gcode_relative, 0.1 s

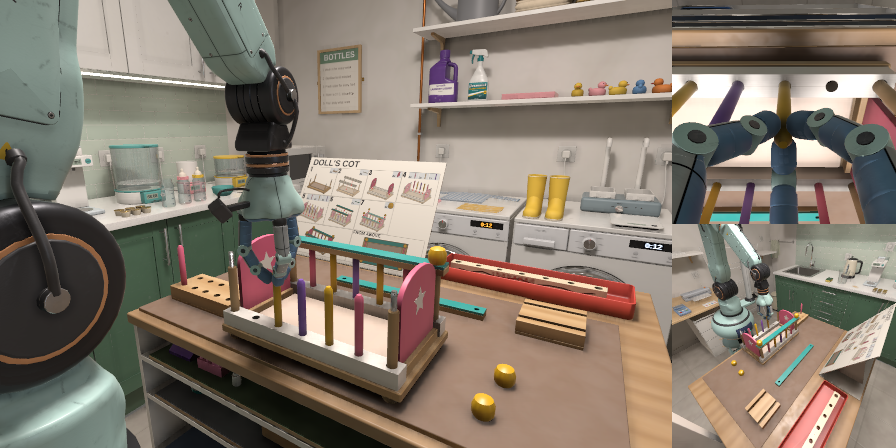R 311 46 143, 2 -1 -100, 51 86 0, 7, tips 0 -11 146, 9 5 146, -11 6 146. Base. Camera -90 -329 354, 81 54 -24, 55 -84 -1

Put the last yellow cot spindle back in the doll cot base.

G91 G1 X0.3 Y-0.4 Z-1.3 A0.0 B0.0 C0.0 S0.0
